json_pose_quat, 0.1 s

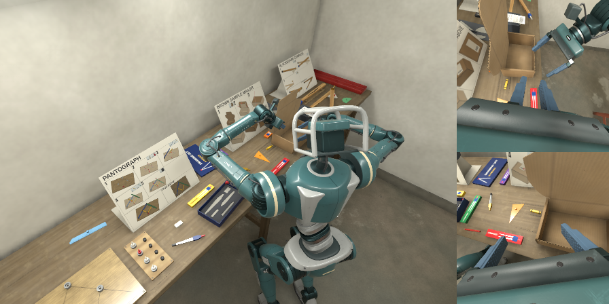R 461 -206 163, 44 56 -70, 80 -60 1, 110. L 451 -69 263, 23 -70 -68, -95 -31 0, 26. Base. Camera -549 590 1112, 70 -26 -67, -34 -94 0
{"right": {"position": [0.461, -0.206, 0.163], "rotation": [0.166, -0.825, -0.412, -0.349], "gripper": 0.110}, "left": {"position": [0.451, -0.069, 0.263], "rotation": [0.237, 0.742, -0.536, 0.326], "gripper": 0.026}, "base": [0.000, 0.000, 0.000]}

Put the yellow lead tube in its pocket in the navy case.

{"right": {"position": [0.461, -0.210, 0.163]}, "left": {"position": [0.478, -0.068, 0.217], "rotation": [0.236, 0.743, -0.535, 0.327]}}
